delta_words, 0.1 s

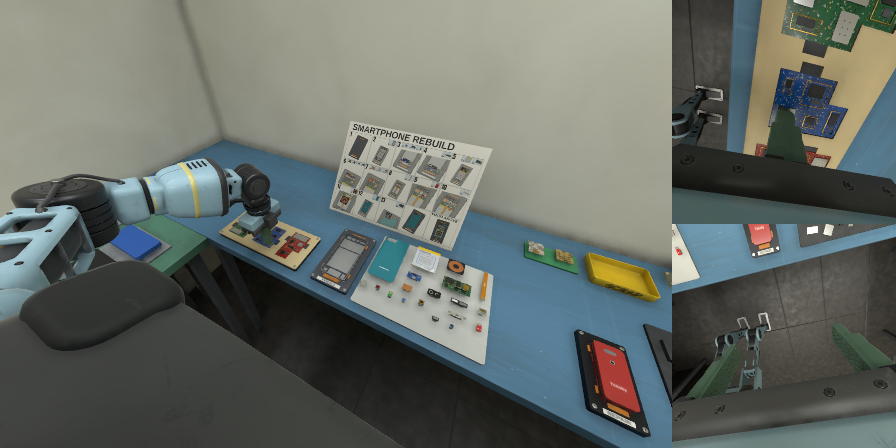R 459 240 -43, 0 100 0, 88 0 -48, 110. L -206 536 506, 0 100 0, 48 0 87, 0. Base. Head 29 43. Camera 1381, 0 68 73, 100 0 0

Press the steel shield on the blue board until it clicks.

R left 1 away 3 tipaway 0 L left 1 down 2 tipaway 0 open 1 B500500500
